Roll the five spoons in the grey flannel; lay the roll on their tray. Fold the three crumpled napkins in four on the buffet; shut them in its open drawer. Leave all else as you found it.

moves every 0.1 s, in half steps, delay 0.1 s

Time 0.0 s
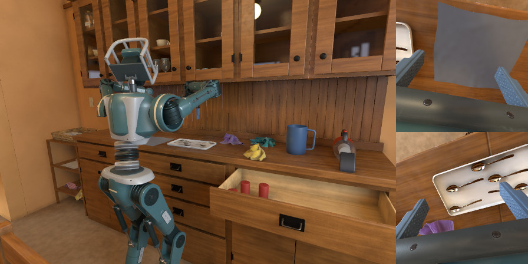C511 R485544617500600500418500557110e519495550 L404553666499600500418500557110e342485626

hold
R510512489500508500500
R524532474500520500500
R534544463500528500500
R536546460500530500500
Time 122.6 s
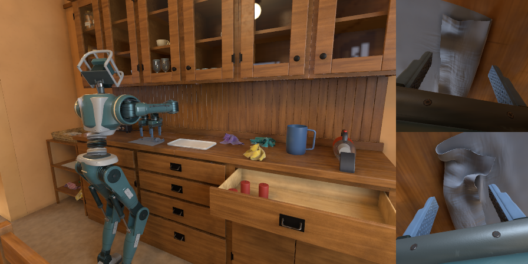C511 R410588681500600500445500417079e453524620 L386588697501600500555499583088e311531709

R500522504 L501522498
R499518502 L501518498e500500500
R500514500 L500514500
R500514500 L500514500
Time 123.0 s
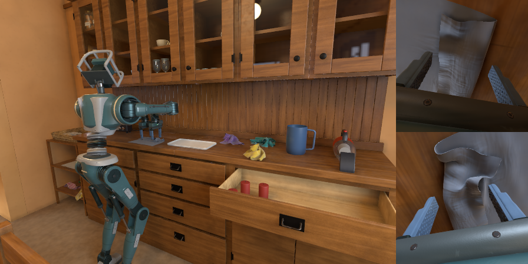C511 R410592682500600500445500416079e453526621 L386592697500600500555499583088e311532709

R500516500 L500516500
R500516500 L500516500
R500514500 L500514500
R500510500 L500510500
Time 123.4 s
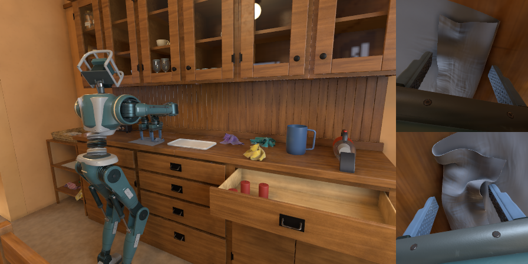C511 R410596682500600500445500416079e453528621 L386596697500600500555500583088e312533709

R500506500 L500506500
L500502500
hold
hold
R503500504500500500497 L503500504498500499497
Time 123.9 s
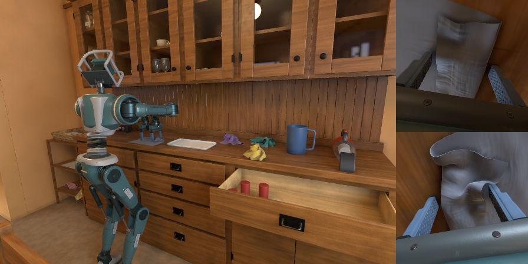C511 R410597682500600500445500416079e452528621 L386597697500600500555499583088e312534709

R504500506 L504500506
R504500506500500500497 L504500509500500500497
R504500504 L505500507
R504500504500500500497 L505500507500500500497
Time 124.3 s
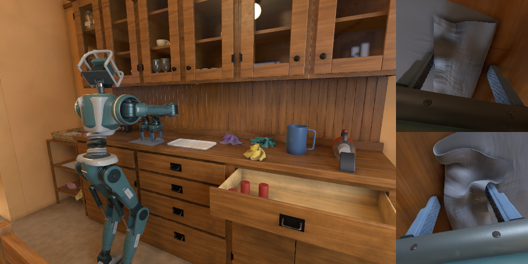C511 R411597683500600500445500416073e452528621 L387597698501600500555500583083e312534709

R504500506 L505500507
R504500506500500500497 L505500507500500500497
R505500507 L505500507
R505500507500500500497 L505500507500500500497
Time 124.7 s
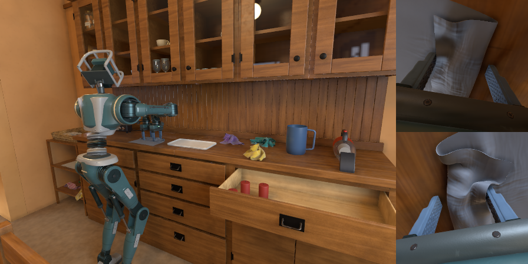C511 R412597684500600500445500416067e452528622 L388597700501600500555500583077e313534709

R504500506 L505500507
R504500506500500500497 L505500507500500500497
L504500506
R503500504500500500497 L502500505500500500497
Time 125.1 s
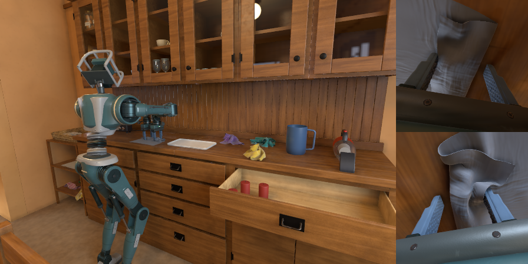C511 R413597685500600500445500416061e451529622 L389597701501600500555500583071e314534709

hold
R500500500500500500497 L500500500500500500497
hold
R500500500500500500497 L500500500500500500497
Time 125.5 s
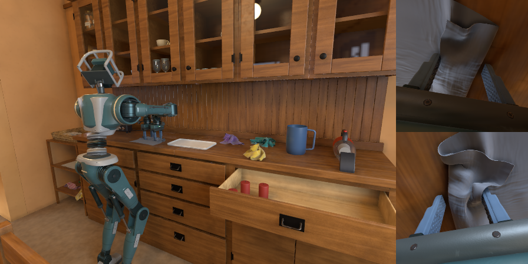C511 R413597686500600500445500416055e451529622 L389597702501600499555500583065e314534709

hold
R500500500500500500497 L500500500500500500497
hold
R500500500500500500497 L500500500500500500497
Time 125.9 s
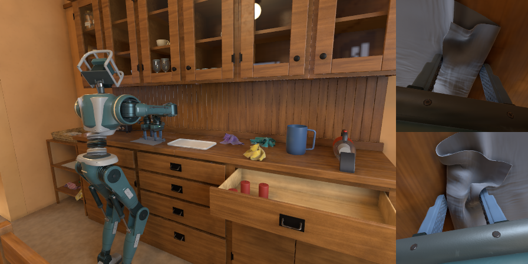C511 R413597686500600500445499416049e451529622 L389597702501600499555500583059e314534709

hold
R500500500500500500497 L500500500500500500497
hold
R500500500500500500497 L500500500500500500497
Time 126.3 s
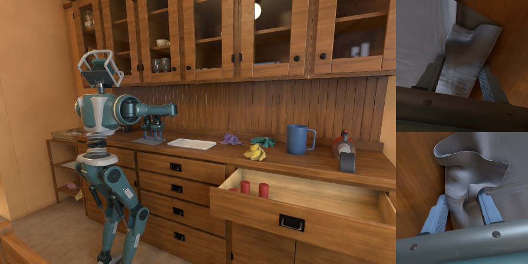C511 R413597686500600500445499416043e451529622 L389597702501600499555500583053e314534709

hold
R500500500500500500497 L500500500500500500497
hold
R500500500500500500497 L500500500500500500497
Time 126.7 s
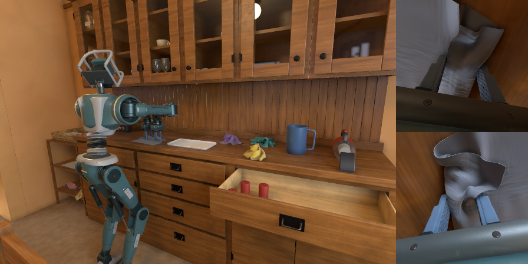C511 R413597686500600500445499416037e451529622 L389597702501600499555500583048e314534709

hold
R500500500500500500497 L500500500500500500497
hold
R500500500501500498497 L500500500500500500497
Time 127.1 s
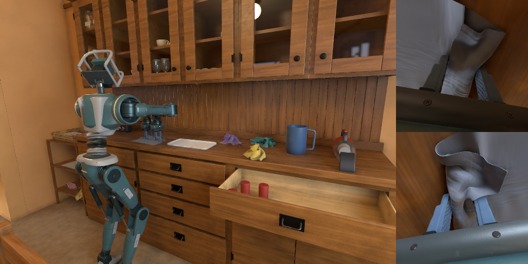C511 R413597686500600499445499416031e451529622 L389597702501600499555500583042e314534709

hold
R500502500500500500497 L500500500500500500497
hold
R500502500500500500497 L500500500500500500497
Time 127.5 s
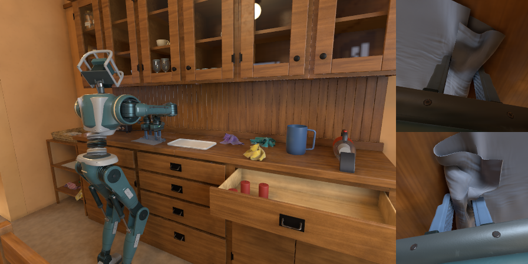C511 R413596686500600500445500417027e451528622 L389597702501600499555500583036e314534709

hold
R500502500500500500497 L500500500500500500497
hold
L502500501500500500497
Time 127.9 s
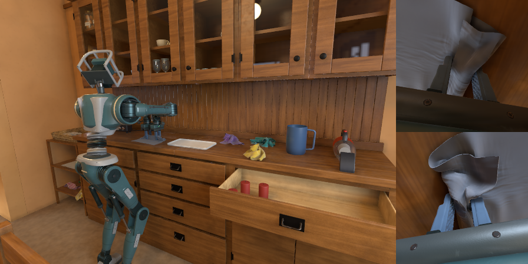C511 R413596686500600500445500417024e451528622 L389597702501600499555500583030e314534709

hold
L502500501500500500497
hold
L500500500500500500497
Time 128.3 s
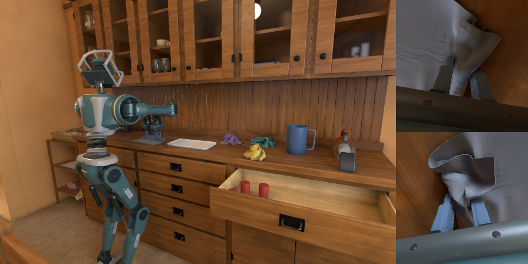C511 R413596686500600500445500417023e451528622 L389597702500600499555500583025e314534709

R500504500500500500497
L499502502500500500497
L501502503
hold
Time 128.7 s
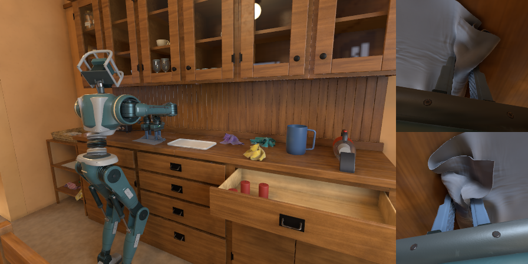C511 R413596686500600500444500417022e451528622 L389597701500600499555501583022e314534709

hold
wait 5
R501504498503498499500 L501500503506498496500
R500502500507498495500 L501498503510498494500
R500502500513498491500 L503496504516498490500
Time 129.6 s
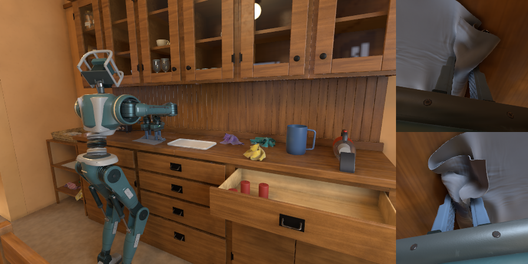C511 R413596686501600502445502417022e451528622 L389596701502600502555498583022e314534709

R500500500519498489500e513482488 L502494505521498488500
R500498500522498487500 L503494504522500487497
R500500500523498485500 L503496504523500485500
R500500500522498484500e509528487 L503496504523500485500
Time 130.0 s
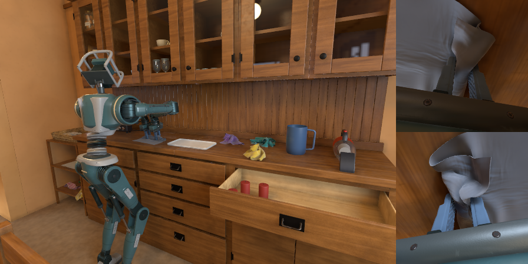C511 R413595686510598516446519418022e453525620 L389595702510598516554481582020e311534709

R500498500521498486500e507584477 L503496504523500485500
R502498501522500487500e504602470 L502496505523498485497
R502498501525500486500e496592471 L501496503525498486500
R502498501523500485500e492574476 L499498502525500486497
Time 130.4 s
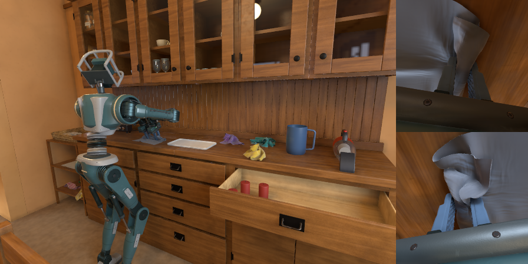C511 R413595686520593532450538422022e455538616 L390594703521592533550461577018e308534709

R502498501523500485500e491562478 L499498502523500485500
R504498502523500485500e488556479 L499500502523500485497
R502498501523500485500e488550479 L500498500523500485500
R502496501523500485497e488544480 L500498500522500487500
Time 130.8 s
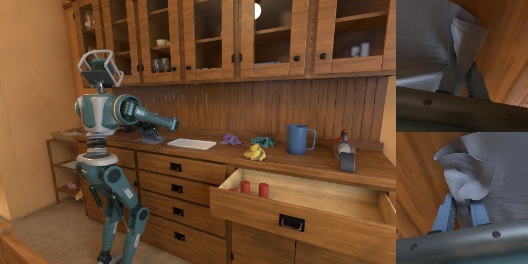C511 R413594687530583547455556430022e453552611 L390594703531582548544443569016e306535709

R502498501521500486500e489540481 L500498500520502488500
R502498501514500489497 L500496500516502490500
R502498501510500494500 L500498500513500493500
R502500501504500496497
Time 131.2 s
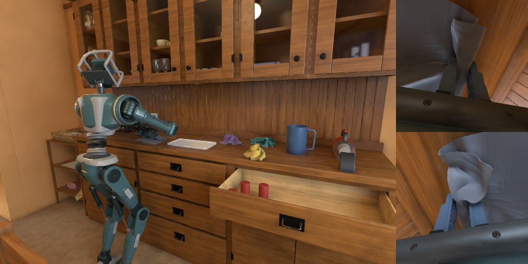C511 R413593687537573558460569439018e451560607 L390593703538571559539430560016e306538709

hold
hold
hold
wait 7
R502500501499500502508 L500498500499502502509
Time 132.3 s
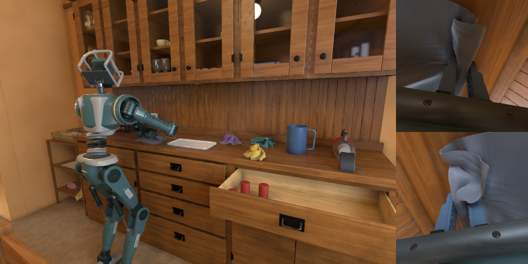C511 R414593687538571559461570440017e451560607 L390593703539570560538429559016e306539709

hold
L502498501497500501500
L502498501497500501500
R497500496498502499500e494508499 L499498497496502503500
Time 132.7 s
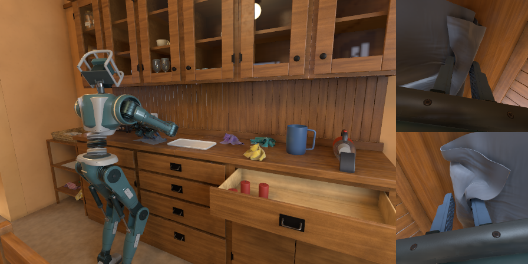C511 R414593687538572558461569440025e451560607 L390593703539571559539430560025e306538709

R493500492497502501500e492512498 L495500493
R490502488 L492500489496500503500
R489502486496500503500 L489500486496500504500
R490502484496500504500 L491500487496500503500
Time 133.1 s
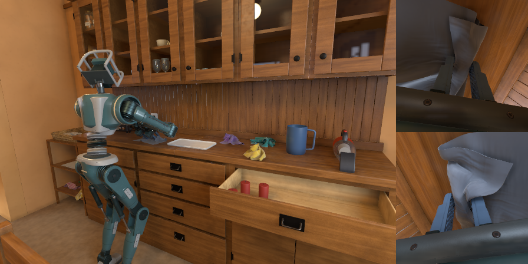C511 R413593685538573557460569439025e450562607 L389593701538573557541432561025e305538709

R491502487496500504500 L491502487496500503500
R493502487495500502497 L490502488496500503500
R494502490495500502509 L494500490496500503500
L496500494
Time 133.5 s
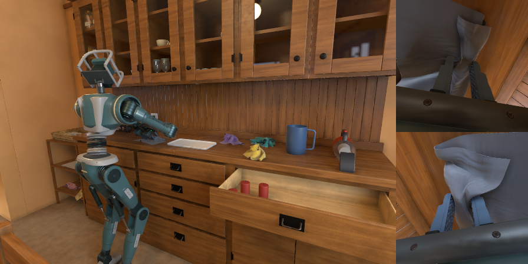C511 R411593682536575555458566437023e450562607 L387593699536576555542435563025e305538709

R498502499
R500500500500500500500
hold
hold
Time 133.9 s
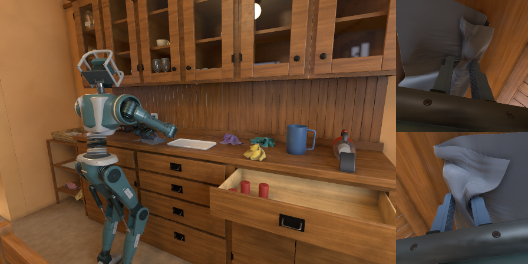C511 R410593682536576554458565436024e449562607 L386593698535576554543436563025e305538709

hold
R500498500497500501517 L499500502497500501517
R500496500496500503500 L499498502495500502500
R501494503496500504500 L501496503495498502500
R500496500494500504511 L500496500494498504512
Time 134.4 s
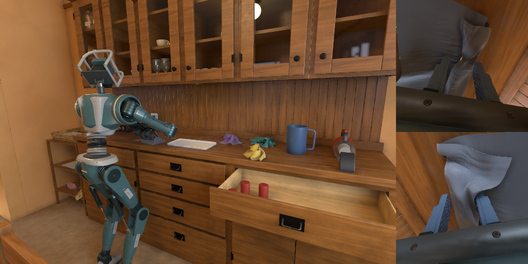C511 R410593682535577553457563435041e449562607 L386592698535578552543437565040e304537709

R498496499494500504500 L497498496494500504500
R494498495493500505500 L496500494494500504500e501488503
R492496489491500504500 L492498489493500505500e501488503
R491496487491500504522 L491496487490500506522
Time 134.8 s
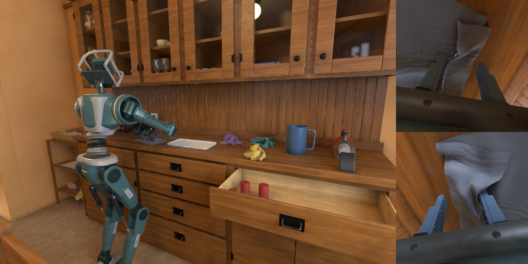C511 R409592681532581549455558432048e449562608 L386592697532581549544442568048e304536709

R495494493489500508500 L495494493487500507500
R499490497486500511500 L498490499486500511500
R503484504480500512500 L503484504479500514500
R504480506475500514500 L504480504474500516500
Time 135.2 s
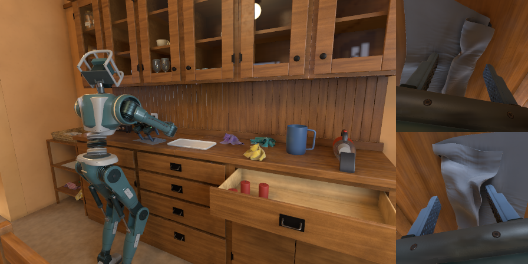C511 R409590679527588540452548427070e449561609 L384590696526588540548452573070e304533710

R504484506471500517500 L504484506473500518500
R503490504472500520500 L503492504473500518500
R502496501472500520500 L502496501471500517500
R498500499473498518500 L500498500471500517500
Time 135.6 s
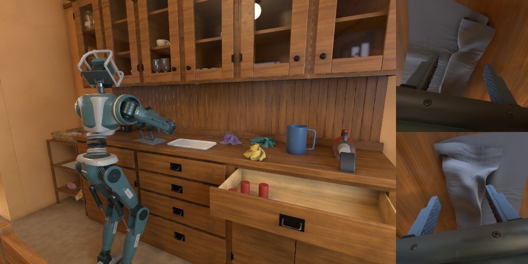C511 R409587681514597521446525420070e447558614 L385587697514597521553475581070e306530710

R498500499474498516500 L500498500474500516500
R498498499477500515500e496482516 L501500498477500515500
R500500500484500510500e506476510 L501500498483500512500
R500500500490500506500 L498500499490500506500
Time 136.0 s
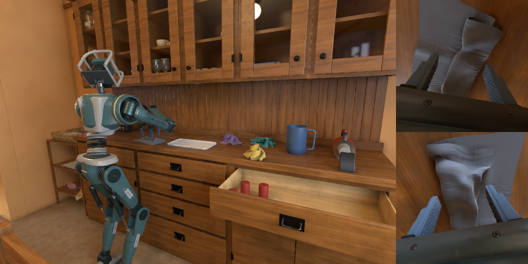C511 R409587680502600503445504416070e445555618 L385587697502600502555497584070e310530710

L498500499496500503500
hold
hold
R502504501500500500518e507490499 L503502504500500500503
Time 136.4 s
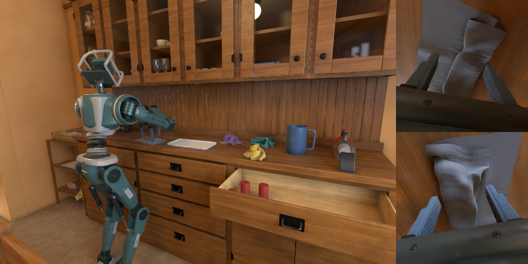C511 R409587680500600500445500416070e446553619 L385587696500600499555500584070e311530710

R502506501e510486498 L507504508
R504508502e507488499 L510508512502500501500
R503510504500502500500e505492498 L512510513
R504510502e505496498 L510510512
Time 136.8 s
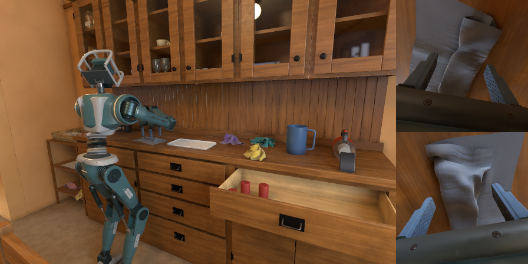C511 R409588681500600500445500416088e447551618 L387588698500600500555500584073e312530709

R504512502 L508512511
R502514501 L506514505
R500516500 L504516502
R500516500 L500516500
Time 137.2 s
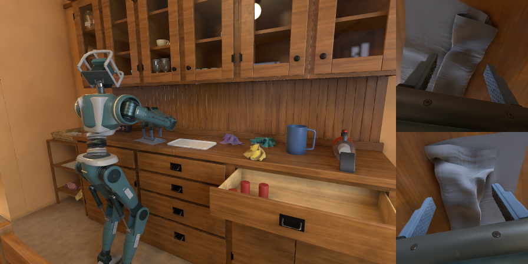C511 R410591681500600500445500417088e448551618 L388591700500600500555500584073e314532709

R499516502 L500516500
R499518502 L500516500
R500518500 L500516500
R500514500 L500514500
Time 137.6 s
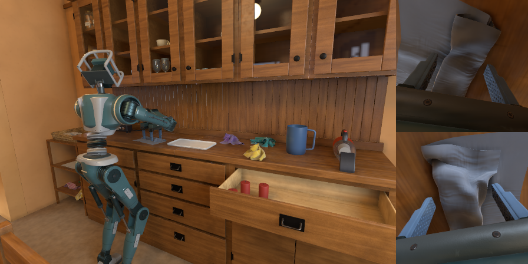C511 R410595681500600500445500417088e447553618 L388595700500600500555500584073e314534709

R500510500 L500512500
hold
R500502500
hold
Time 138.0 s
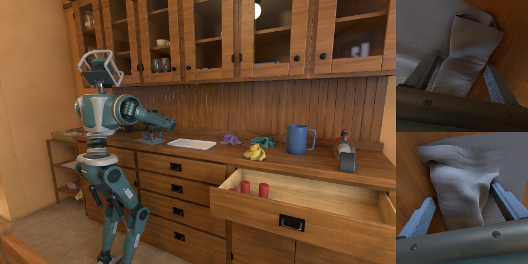C511 R410597681500600500445500417088e447554617 L388597700500600500555500584073e314535708

hold
R503500504500500500497 L501500503500500500497
R505500507 L504500506
R506500510 L505500507e504494500
R506498510500500500497 L505500507500500500497e504494500
R506498510 L504500506e504496500
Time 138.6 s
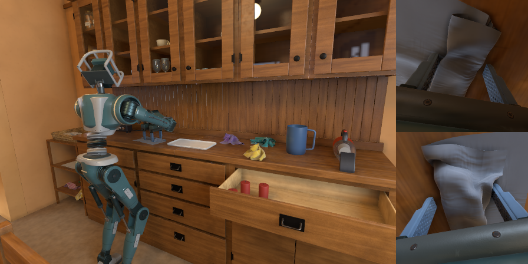C511 R411597682500600500445500417085e447553618 L389597701500600500555500584070e315534708

R506500510500500500497 L504500504500500500497
R507500508 L504500506
R507500508500500500497 L504500506501500498497
R506500510 L505500507
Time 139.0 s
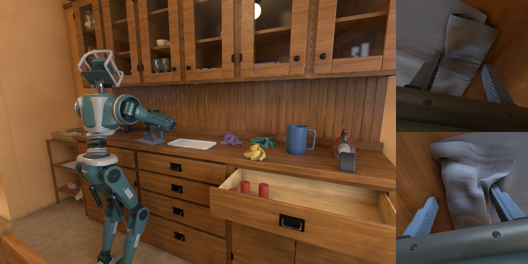C511 R412597684500600500445500417079e446552619 L390597702500600500555500584064e315534708

R504500509502500501497 L504500504500500500497
L504500502
R502500501500500500497 L502500501500500500497
hold
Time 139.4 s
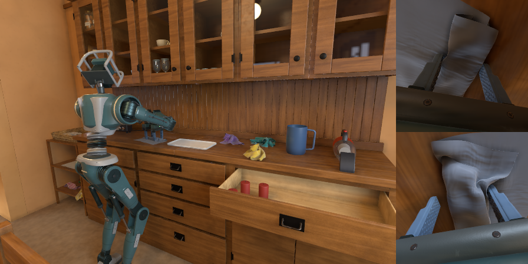C511 R413597686500600500445500417073e446552619 L391597703500600500555500584058e316534708

R499500502500500500497 L499500502500500500497
hold
R500500500500500500497 L500500500500500500497
hold
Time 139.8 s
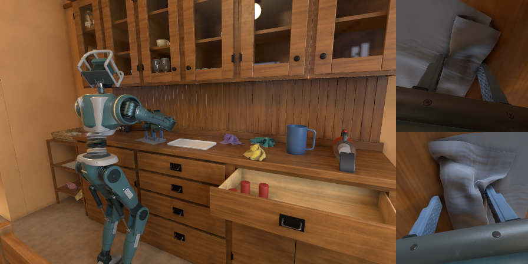C511 R413597686500600500445500417067e446552619 L391597704500600500555500583052e316534708

R500500500500500500497 L500500500500500500497
hold
R500500500500500500497 L500500500500500500497
hold
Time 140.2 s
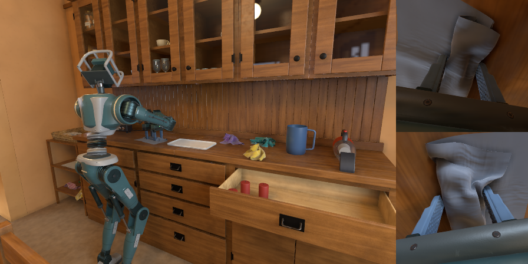C511 R413597686500600500445500417061e446552619 L391597704500600500555500583046e316534708

R500500500500500500497 L500500500500500500497
hold
R500500500500500500497 L500500500500500500497
hold
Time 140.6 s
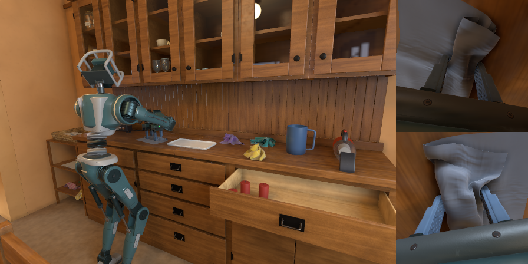C511 R413597686500600500445500417055e446552619 L391596704500600500555500583040e316534708

R500500500500500500497 L500502500500500500497
hold
R500502500500500500497 L500502500500500500497
hold
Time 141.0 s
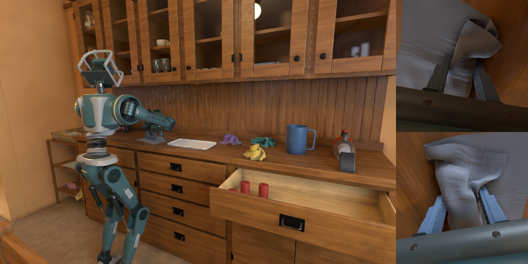C511 R413597686500600500445500417050e446552619 L391596703500600500555500583037e316534708

R500502500500500500497 L500500500500500500497
L500500500
R500500500500500500497 L500500500500500500497
hold
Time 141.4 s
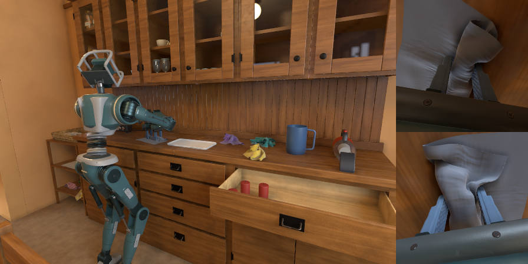C511 R413597686500600500445500417044e446552619 L391597703500600500555500583031e316534708

R500500500500500500497 L500500500500500500497
hold
R500502500500500500497 L500502500
hold
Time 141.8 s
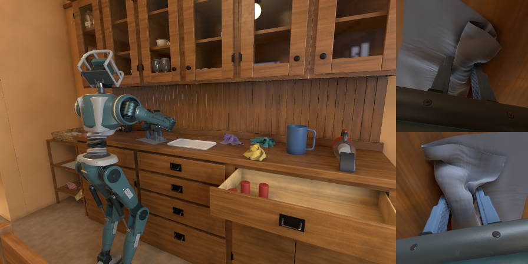C511 R413597686500600500445500417039e446552619 L391596703500600501555499583029e316534708

hold
hold
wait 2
R502500501504500497500 L500502500503500499500
R502500501508500493500 L500500500507500495500
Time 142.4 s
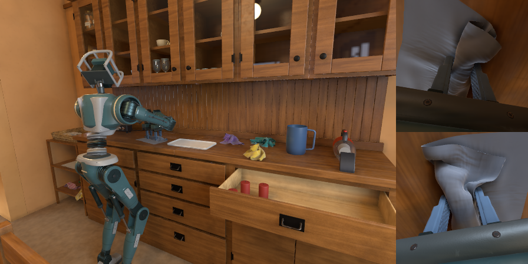C511 R413597686500600500445500417038e446552619 L391596704500600501555499583029e316534708

R502498501514500489500 L502498501513500491500
R502494501521500486500 L502496501520498488500
R502492501524500483497 L501494503523498485500
R501492503527500482500 L501494503526500484500
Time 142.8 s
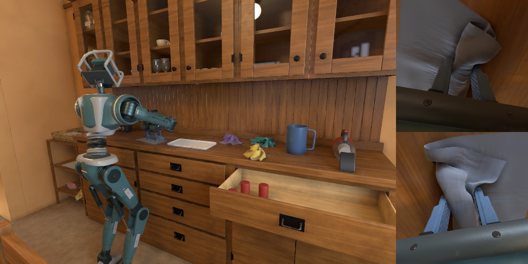C511 R413595686509599513446515417036e448552617 L391596704508599513554485583027e313533709

R501494503527500482497 L501494503526500484497
R501494503526500484500 L502494501526500484500
R502494501526502484497 L501494503526500484497
R502492501527502482500 L501494503527500482500
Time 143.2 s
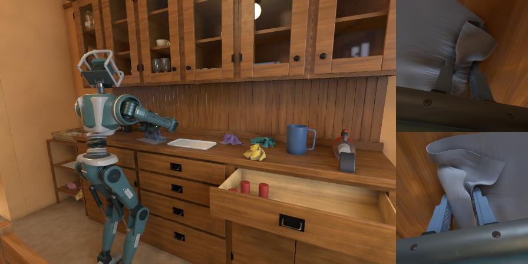C511 R414594687521592532449538423030e450553613 L391595704520593532551462577023e309533709

R501494503527500482497 L502494501527500482497
R501494503526500484500 L500496500526500484500e496502500
R502494501524500483497e500516487 L499496502523500485497
R502494501523500485500e494526486 L501494503523500485500
